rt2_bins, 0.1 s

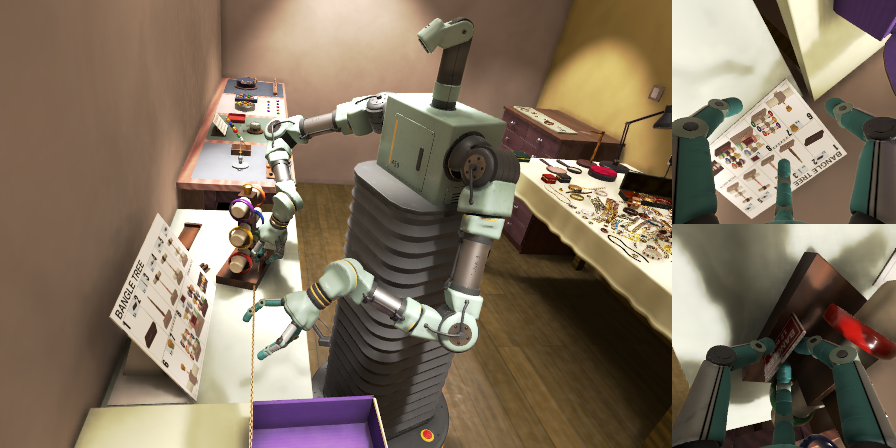R 387 -286 62, 24 -23 -94, 75 -57 33, 26, tips 0 -21 147, 18 10 146, -18 10 146. L 536 145 149, 76 -11 -65, 32 92 22, 103, tips 0 60 147, 52 -30 147, -52 -30 147. Base. Camera 800 835 890, -45 -74 -49, -88 46 11

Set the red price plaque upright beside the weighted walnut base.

0 128 128 131 128 128 128 211 128 128 128 128 128 128 128 128 128 128 128 128 128 128 128 69 128 128 128 128 128 128 128 128 128 128 128 128
